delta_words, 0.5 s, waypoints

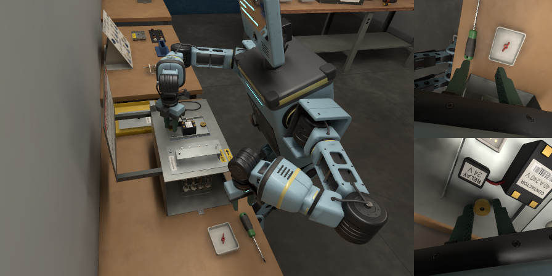R -106 733 891, 1 100 0, 83 -1 -56, 32. L 166 760 537, 13 99 4, -94 14 -32, 42. Base. Camera 1715, 4 66 75, 100 -6 0

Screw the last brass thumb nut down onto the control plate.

R up 1 away 1 ccw 22 L right 0 tipaway 0 B500500500
